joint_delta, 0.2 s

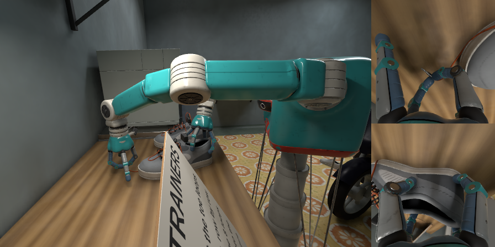R joints 88 3 -76 80 -103 63 102, 372 196 62, 8 41 -91, -99 13 -3, 83, tips 0 -50 123, 56 0 123, 0 47 123, -56 0 123. L joints 89 44 -109 49 -62 69 -118, 607 341 24, 0 1 -100, -70 -71 -1, 0, tips 0 6 111, 93 0 111, 0 -7 111, -90 0 114. Torso joints 458. Base. Camera 207 803 364, 31 -90 -30, -95 -32 -3

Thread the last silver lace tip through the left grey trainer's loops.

R497500501499502497497485t501529494i451502487m510454484r536502496 L510506502506500510502500t500493495i500500500m500510492r501500501 B500500500
